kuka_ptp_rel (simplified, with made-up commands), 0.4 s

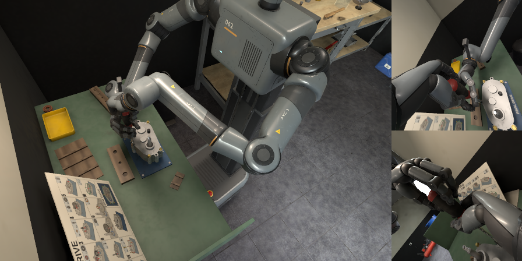R joints 17 51 -51 84 -9 47 139, 505 -89 1084, -31 95 -1, 95 31 0, 4, tips 17 36 124, 24 57 125, 6 57 125, -14 57 121. L joints 60 31 -60 105 64 -63 7, 513 -115 1139, 0 0 -100, -30 95 0, 33, tips 17 -22 123, 26 -72 125, 6 -72 125, -13 -40 67. Torso joints 843. Base. Camera 698 392 1807, -42 -39 -82, -77 63 10

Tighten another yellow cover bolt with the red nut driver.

R: PTP_REL {A1 0.09, A2 -0.06, A3 -0.04, A4 -0.32, A5 0.08, A6 0.24, A7 0.01}
R: GRIP(3.3)
L: PTP_REL {A1 1.27, A2 -0.72, A3 0.72, A4 -2.99, A5 7.03, A6 -0.14, A7 -10.49}
L: GRIP(23.3)
L: SET_thumb({thumb_x 0.0, thumb_y -4.6, thumb_z 0.1})
L: SET_index({index_x -0.4, index_y 7.2, index_z 0.1})
L: SET_middle({middle_x 0.0, middle_y 5.4, middle_z 0.1})
L: SET_ring({ring_x 0.0, ring_y 0.0, ring_z 1.2})
